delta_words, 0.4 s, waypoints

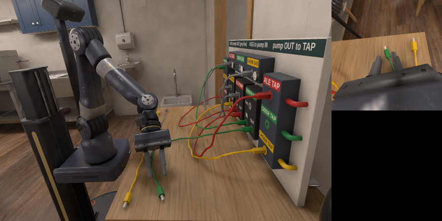R -60 350 446, 10 71 -70, -99 0 -14, 31. Base. Camera 404, -3 34 94, 99 10 0

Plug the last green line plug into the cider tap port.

R right 1 down 36 near 21 ccw 6 B500500500
